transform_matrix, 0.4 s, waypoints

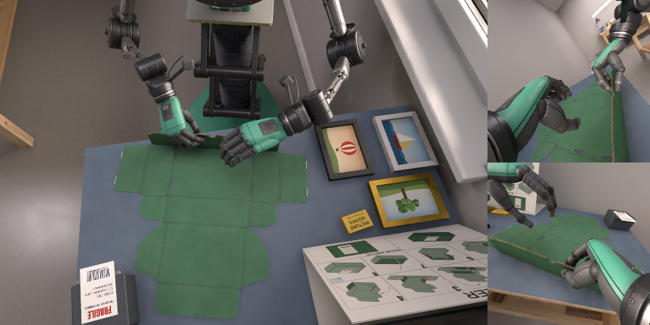R 493 -43 876, 7 50 -86, 99 6 12, 0, tips 18 38 122, 21 49 124, 8 49 124, -12 48 121, -27 49 110. L 556 65 945, 24 -49 -84, -36 75 -55, 51, tips 15 -13 124, 21 -79 125, 4 -79 125, -12 -80 122, -28 -82 109. Base. Camera 881 112 1626, -40 -3 -92, -8 100 0
right matrix: -0.115 0.991 0.073 0.493 0.862 0.063 0.504 -0.043 0.494 0.121 -0.861 0.876; gripper: 0.000; thumb: 0.018 0.038 0.122; index: 0.021 0.049 0.124; middle: 0.008 0.049 0.124; ring: -0.012 0.048 0.121; little: -0.027 0.049 0.110
left matrix: -0.900 -0.363 0.240 0.556 -0.435 0.752 -0.495 0.065 -0.001 -0.550 -0.835 0.945; gripper: 0.051; thumb: 0.015 -0.013 0.124; index: 0.021 -0.079 0.125; middle: 0.004 -0.079 0.125; ring: -0.012 -0.080 0.122; little: -0.028 -0.082 0.109
base: 0.000 0.000 0.000

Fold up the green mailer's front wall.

right matrix: -0.104 0.993 0.060 0.493 0.866 0.060 0.497 -0.042 0.490 0.103 -0.866 0.865; thumb: 0.021 0.075 0.100; index: 0.019 0.028 0.112; middle: 0.005 0.038 0.118; ring: -0.011 0.042 0.119; little: -0.027 0.048 0.110
left matrix: -0.937 -0.269 0.222 0.486 -0.349 0.710 -0.611 0.122 0.006 -0.651 -0.759 0.951; gripper: 0.050; thumb: 0.016 -0.014 0.124
